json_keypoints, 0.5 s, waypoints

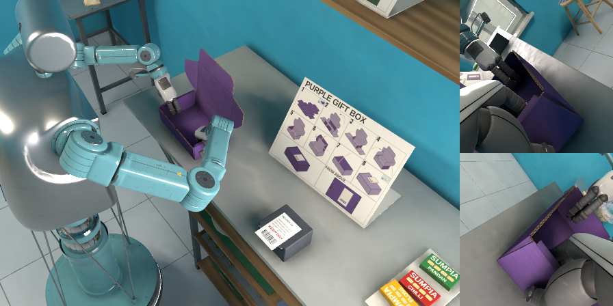R 488 -75 823, 17 -2 -99, -10 99 -3, 4, tips 16 46 121, 21 65 123, 4 65 123. L 468 151 849, 17 0 -98, 0 100 0, 10, tips 15 -31 125, 21 -57 125, 4 -56 124. Base. Camera -55 -1108 2091, 35 57 -74, 85 -53 -1
{"right": {"points": [468.3, -73.6, 941.6, 489.4, -87.2, 823.6, 487.2, -63.7, 822.9], "thumb": [15.6, 46.0, 121.0], "index": [20.6, 64.6, 123.5], "middle": [4.3, 64.6, 123.2]}, "left": {"points": [447.1, 152.0, 967.3, 468.1, 166.5, 849.1, 468.1, 136.4, 849.3], "thumb": [15.2, -31.3, 125.0], "index": [21.0, -57.2, 124.7], "middle": [3.7, -55.5, 124.5]}, "base": [0.0, 0.0, 0.000]}

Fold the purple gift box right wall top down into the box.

{"right": {"points": [468.3, -72.2, 940.8, 489.2, -84.0, 822.8, 487.3, -64.1, 822.2], "thumb": [19.5, 75.1, 104.9], "index": [20.6, 46.4, 117.4], "middle": [4.3, 55.7, 120.2]}, "left": {"points": [465.8, 120.9, 1048.5, 479.2, 145.4, 928.9, 482.2, 93.8, 929.9], "thumb": [15.1, -22.1, 123.9], "index": [21.0, -69.4, 125.7], "middle": [3.7, -68.5, 125.4]}, "base": [0.1, 0.0, 0.000]}
